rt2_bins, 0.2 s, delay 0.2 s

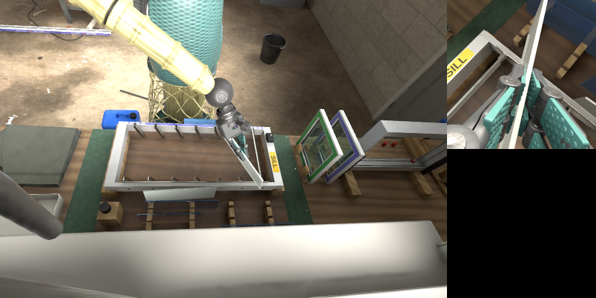R 687 261 990, 36 45 -81, 49 -84 -24, 5. Base. Camera 1126 93 1648, -56 13 -82, 2 99 15

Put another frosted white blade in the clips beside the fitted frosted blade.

0 109 120 128 133 132 100 255 128 128 128
